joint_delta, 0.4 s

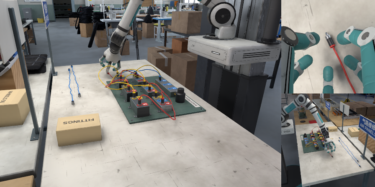R joints 30 46 106 -90 30 -47, 526 -413 62, 11 -63 -77, -13 75 -64, 53, tips 0 -34 147, 33 -11 146, 21 29 146, -20 28 146, -33 -11 147. Torso joints 728. Base. Camera 791 914 437, -31 -87 -39, -94 34 0

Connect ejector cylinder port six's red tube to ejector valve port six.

R515556460458493534482t500510500i490503500m495492500r506492500l510503500 B500500500
